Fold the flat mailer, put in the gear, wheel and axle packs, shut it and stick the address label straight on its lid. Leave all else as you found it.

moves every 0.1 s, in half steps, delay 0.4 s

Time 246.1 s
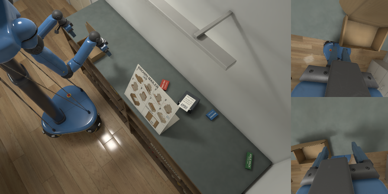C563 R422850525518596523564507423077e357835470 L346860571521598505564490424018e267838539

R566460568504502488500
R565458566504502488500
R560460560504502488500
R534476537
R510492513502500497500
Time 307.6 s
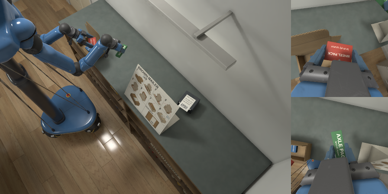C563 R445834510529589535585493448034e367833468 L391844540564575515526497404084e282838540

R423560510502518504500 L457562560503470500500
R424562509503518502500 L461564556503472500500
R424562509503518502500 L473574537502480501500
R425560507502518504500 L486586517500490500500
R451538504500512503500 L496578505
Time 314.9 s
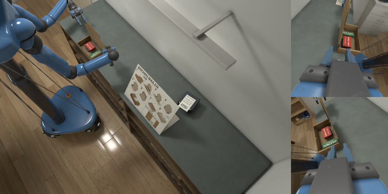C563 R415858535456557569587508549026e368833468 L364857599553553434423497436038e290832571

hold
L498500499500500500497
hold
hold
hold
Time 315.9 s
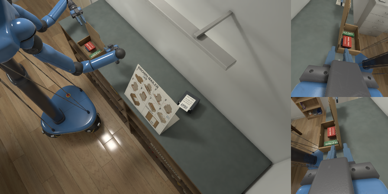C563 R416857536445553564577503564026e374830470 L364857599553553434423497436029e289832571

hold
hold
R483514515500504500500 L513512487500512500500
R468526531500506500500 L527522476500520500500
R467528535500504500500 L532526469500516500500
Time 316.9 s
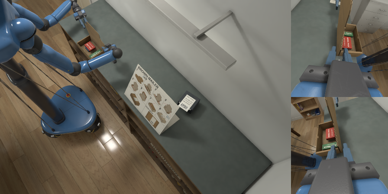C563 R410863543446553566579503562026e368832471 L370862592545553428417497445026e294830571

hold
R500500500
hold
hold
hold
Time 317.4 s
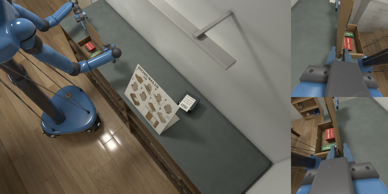C563 R409863544447553566579503561024e368832471 L371863591545553428417497445026e294830571

R500500500500504500500 L500500500500498500500
R497500498501516498500 L497500498501484498500
R492500497502528497500 L495500493502470497500
R489500494502536497500 L492500491502464497500
R489500494502538497500 L492500491502464497500
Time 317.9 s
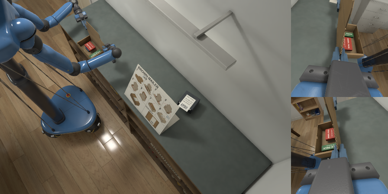C563 R409863544447553566579503561006e368832471 L371863591546553428417497444006e294831571

R490502497504536495500 L495500491502464497500
R491502498504536495500 L496502492501464498500
R490502500505536497500 L496502492501464496500
R488502498505536497500 L497502490502464497500
R488502498505536497500 L496502489502464497500
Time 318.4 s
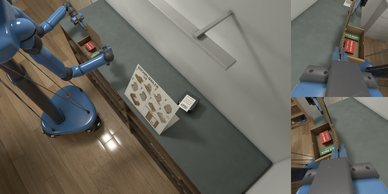C563 R407863542472552580594499533006e351837462 L369863590567553448438500421006e282837556

R487502500505536497500 L497502488504464495500
R489502501505536497500 L497502488502464494500
R490504500505536497500 L499502489502464494500
R492504501507536498500 L499502489502464494500
R492504501507536498500 L499502489502464494500
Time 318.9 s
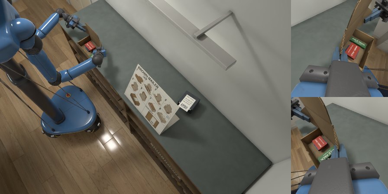C563 R404863542503549587600495499006e332838454 L367863588583550475469504405006e269839540

R492504501506536499500 L500502490501464496500
R492504501504536501500 L500504490501466496500
R492506501504534501500 L500504490499468494500
R493506502506530499500 L502502491499470494500
R495506503503528500500 L501504493500472497500
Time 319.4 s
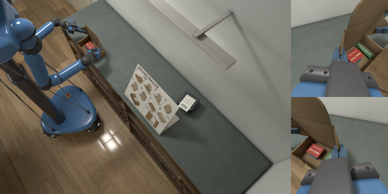C563 R402864541534543584594494465006e320836443 L366863585589545506504506400006e255836527

R495504503504526501500 L502504494500474497500
R496504505504524501500 L502504494500476497500
R496506505504522501500 L502504494498478496500
R496504505506524499500 L502504494498478496500
R496504505506524499500 L505504494498476496500
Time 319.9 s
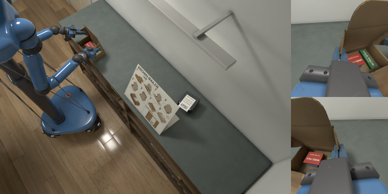C563 R400864542556539573580497440007e321834434 L366864583586541531532505405006e245834528

R498504503506526499500 L505502494498474496500
R498506503508526496500 L505502494499470494500
R496508499515522491500 L505504494500468490500
R494512495519514482500 L503504492502470488500
R492516491520508478500 L499504492507476485500
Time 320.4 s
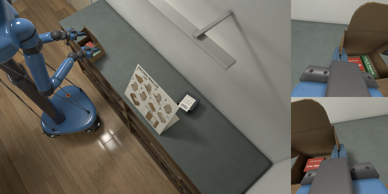C563 R398864542571535560565500424007e328835433 L366864581578538549553502415006e243834535

R492520491521502476500 L493508492513486480500
R492522491521500473500 L491510493517494475500
R492524494521500473500 L489512494521498473500
R494518498518500481500 L491514495524498473500
L492514494522498472500
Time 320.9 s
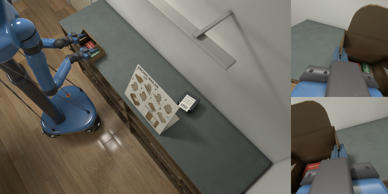C563 R396866541582511556556505417007e332836433 L366866579569524568571497429006e247836542

R500504500501502498500 L493510492517500478500
R501502498
hold
hold
hold
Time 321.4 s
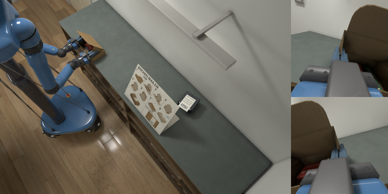C563 R394870540582492557557506418007e334837437 L364869577570493571570494429006e252837543

hold
R500500500500500500510
hold
hold
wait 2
R500498500
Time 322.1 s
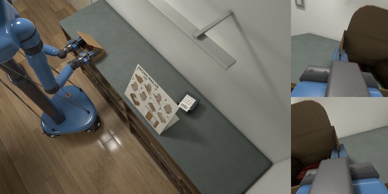C563 R394870540582491557557506418006e334837438 L364869577571492570570494429006e252837543

R495498496
R469502478
R447504458502502504500
R462494455504506514500
R493484461507510523500
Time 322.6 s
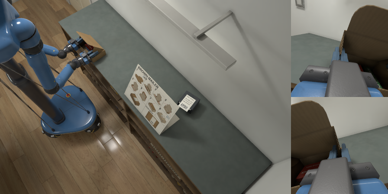C563 R394870540582491557557506418017e334837437 L364869577571492570570494429006e252837543

R515480468509512527500
R522476472510514529500
R522474479511514532500
R520474488511514532504
R518472494511514532500
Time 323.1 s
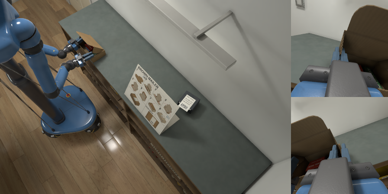C563 R388867529586502551550519415017e337834426 L364869577571492570570494429006e252837543

R516470500511514532508
R513470506512514530500
R514470508512514530511
R514468508511514532500
R511468509509514530503
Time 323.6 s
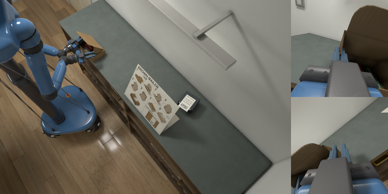C563 R393860526588524540529540413016e334832424 L364869577571492570570494429006e252837543

R511470509509514530500
R513470510511514532504
R513468510511514532500
R514468508511514532503
R514470508511514532500
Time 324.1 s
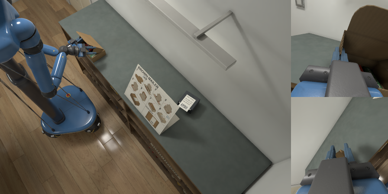C563 R397851528583546532503554416030e332835431 L364869577571492570570494429006e252837543

R513470510511514532503
R503472515511514532500
R493478525509514530500
R475486541509514530500
R458494553511514532500
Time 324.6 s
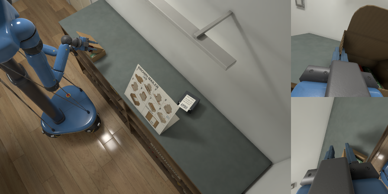C563 R400842531569566528475559424040e333838447 L364869577571492570570494429006e252837543

R450498560511514532500
R447500563511514532500
R446500565511512532500
R447502557509512530500 L500500500501500498500
R454518522505508519500 L500502500503502500500
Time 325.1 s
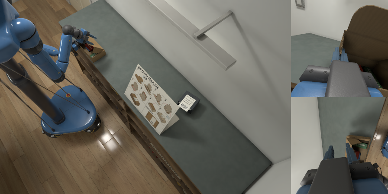C563 R392839543551581528448555435040e340838465 L364869577571492570570494429006e252837543

R464536487500502510500 L499502502506504499500
R473548476493500512500 L497502500506506499500
R479554481486500517500 L498502499506506499500
R490564490481498521503 L500500500506506499500
R502568501480498522500 L500498503506506499500
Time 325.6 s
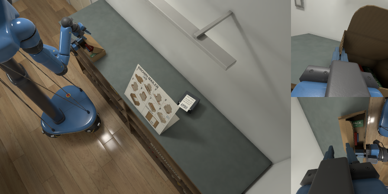C563 R379843552535589529431546443040e341837472 L363870577572490569569495428006e252837543

R517558514484500518500 L500498503
R526544518490500510500
R504518498496500505500
R477494477
R479488478
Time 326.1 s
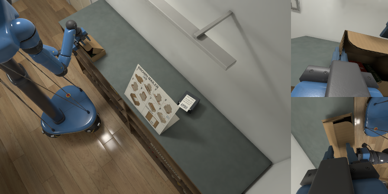C563 R377857551518597515425523438043e343837475 L363871577575487564565498424006e251836542

hold
hold
hold
L502500501500498500510
R501502498 L502500501500498500509
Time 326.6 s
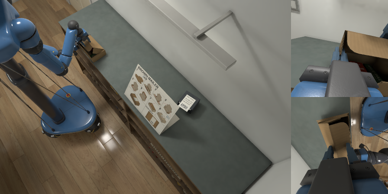C563 R375858549515598514425521438043e343837474 L363870577575486564565499424006e251836542

hold
hold
hold
hold
L494500495
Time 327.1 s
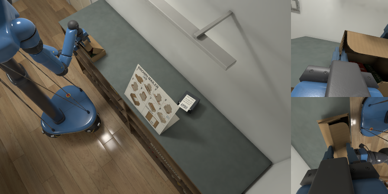C563 R375858549515598514425521438043e343837474 L363870577575486565565499424007e251837542

L470504474500500503500
L445508456498500506496
L449504465494500513500
L465496483490500523493
L477490494486498530500
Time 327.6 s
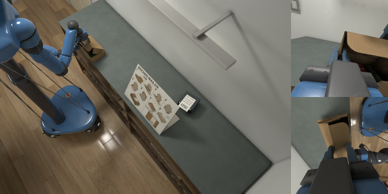C563 R375858549515598513425520438043e343837474 L360870574575487565565499424015e249836544

L481490498484498533500
L483490499484500533500
L484490500485502532494
L488490506485506529500
L493490509483510528500
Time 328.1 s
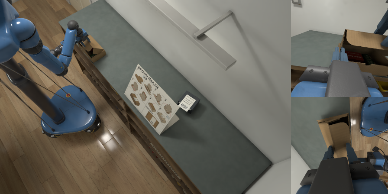C563 R375858549516598513425521438043e343837473 L350870569575511566565506425007e236831551

L496490515480512525500
L499490517480516522500
L501492518482518516500
L504492518484516513500
L506490518486516512500
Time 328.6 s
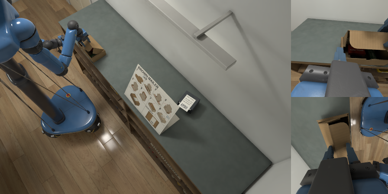C563 R375858549516598513425520438043e343837473 L347867571572541556558510419000e227827545

L508490519484518510500
L507492521484520510500
L509494520483522512500
L514492521483524512500
L518492522486528512500
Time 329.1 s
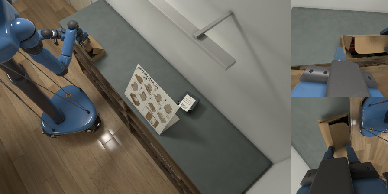C563 R375858549516598513425521438043e343837473 L348864577573558537544503410000e231828526

L522496520488532511500
L528500517491532511500
L533502513497534510500
L536504513500536510500
L537506511499536507500
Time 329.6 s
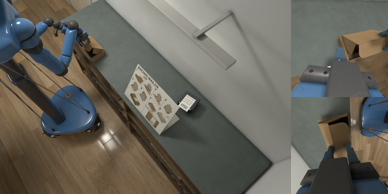C563 R375858549516598513425521438043e343837473 L352862583572569511520494402000e252835524

L537506511501534506500
L537504511502534507500
L537504511502536507500
L537506511502536507500
L538506510502536507500
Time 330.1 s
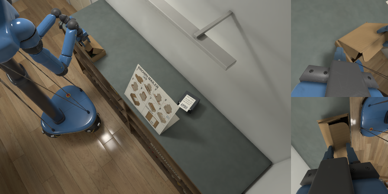C563 R375858549516598513425520438043e343837474 L362863587565574487488493401000e269839539

L542508505501536508500
L547514496499534507500
L553520481497534508500
L558526469495534509500
L560530463497534510500
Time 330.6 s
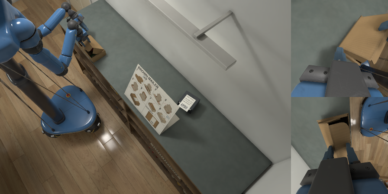C563 R375858549516598513425520438043e343837474 L373865589552579467455493411000e285836555

L562532457495532509500
L561532452497526508500
L556534445498516506500
L549538435499508502500
R500508500502500497500 L528532436500502500500
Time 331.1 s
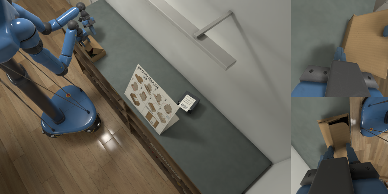C563 R375858549516598513425520438043e343837474 L389873581531581450429484431000e305829565

R500522500506500492500 L494518449
R498532499510500487496 L476508469
R499536502514500483500
R500534500516500480500 L494502495
R497532498516500480500
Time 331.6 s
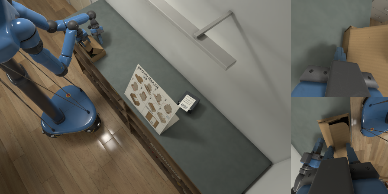C563 R375860549518597515425524438043e342837471 L398881565524581447424482437000e312826561

R494534495516500482490
R492532494516500482500
R493526492512500484500
R495514496506498492500
hold
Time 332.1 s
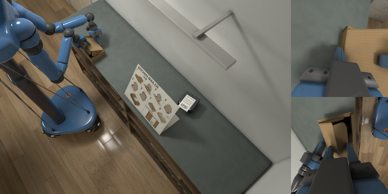C563 R374868548534589529431545443036e337839456 L396881563525581447424482437000e309828560

R500502500
R500500500500500500500 L500500500
hold
hold
hold
hold
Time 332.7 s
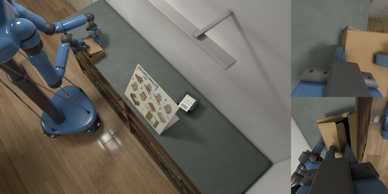C563 R373871547541585534435553446036e336838450 L396881563525581447424482437000e309828560

R497502495491500511521
R493504489482500519540
R490504487480500522500
R489504488480500525500
R486504486480500525500
R482508484481500521500
R486516489487500513500
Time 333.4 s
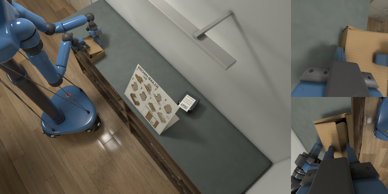C563 R372872545531592525430540441056e337839455 L396881563525581447424482437000e309828560

R491526493
R494530495
R495528496
R497524498
R498520499
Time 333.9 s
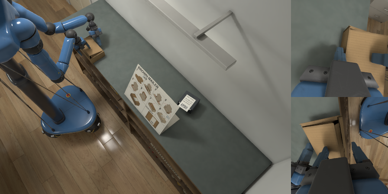C563 R369875542516598513425521437076e338839460 L396881563525581447424482437000e309828560

hold
hold
hold
R501464498499500502500 L501472524
R508426499502498501495 L498446547
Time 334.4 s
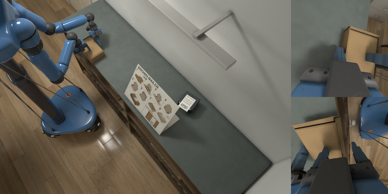C563 R368880542517598514425522438076e338839458 L396881563525581447424482437000e309828560

R533418506508492499500 L480442551506500499500
R558430508514488496490 L455452538513500500500
R572436509519484495500 L433464523522500497500
R578440508519482495495 L422472512530500498500
R581440508521482493500 L415478504534498499500
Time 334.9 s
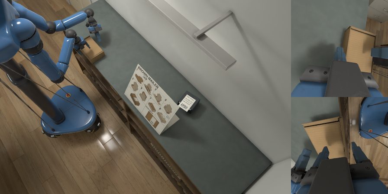C563 R372868542516597517427523436071e338839461 L394872571525582448424483437000e309827563

R581440508521482493495 L415478504534498499500
R579442509519482495500 L417480505534500499500
R579444509519482495494 L415480507533500500500
R581444511521482493500 L414480506531500499500
R579442509522484495495 L415478504532498498500
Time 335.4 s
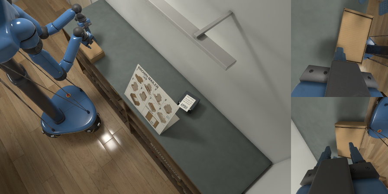C563 R393851544516591538440539431056e344838466 L373864575528592473425503434000e291835553

R579440509522484495500 L415478504534498499500
R578442508521482493495 L421480506531500499500
R578442508521482493500 L452488505520500501500
R579442509519482495495
R583444512519482495500
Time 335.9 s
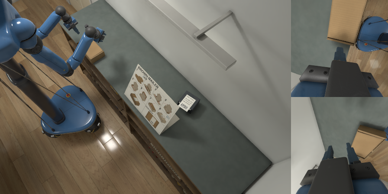C563 R416835547512581557454556431045e358835473 L350858577530595503426525437000e270839541

R578448511519484495500 L503502500
R546466503512492497500
R511488499
hold
R496498499
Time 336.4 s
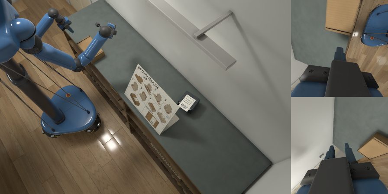C563 R438819549505568573469571436035e377827477 L344856578529595511426530439000e264838538

hold
hold
R503502502
L502502501
R499500502
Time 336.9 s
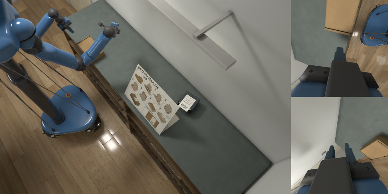C563 R439817549505567574470572438035e379826477 L343856578530595511426530439000e264838538

hold
hold
hold
B500499500
B500496500
